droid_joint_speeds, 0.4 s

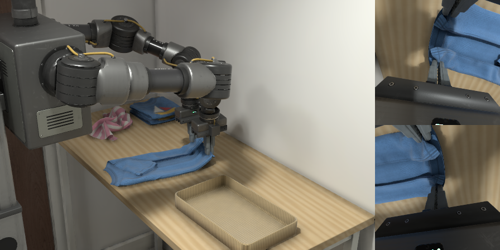R joints 81 8 -98 67 -74 -6 67, 591 -87 54, 6 5 -100, 99 -14 5, 4. L joints 85 -4 -112 55 -65 8 54, 606 22 55, 4 -7 -100, -99 15 -5, 4. Torso joints 793. Base. Camera -408 -1358 867, 53 74 -41, 81 -58 0

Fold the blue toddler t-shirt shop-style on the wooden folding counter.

[0.09, 0.03, -0.08, 0.18, 0.03, 0.03, 0.16, 1.00, 0.05, 0.09, 0.07, 0.23, -0.03, -0.10, 0.11, 0.94, -0.002, 0.000, 0.000, 0.000]
